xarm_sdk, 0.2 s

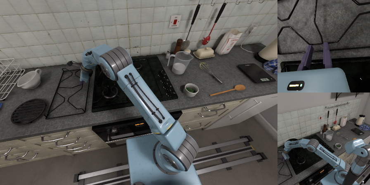R 593 460 77, -4 61 -79, 100 6 0, 29. Base. Camera 13 170 596, 60 -11 -79, -19 -98 0
arm.set_servo_cartesian([592.6, 460.5, 76.5, -179.9, -37.6, 93.3])
arm.set_gripper_position(343)
base.move(0.0, 0.0, 0.0)

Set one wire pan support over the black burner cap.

arm.set_servo_cartesian([591.9, 465.2, 68.0, -179.9, -37.6, 92.8])
base.move(0.0, 0.1, 0.0)
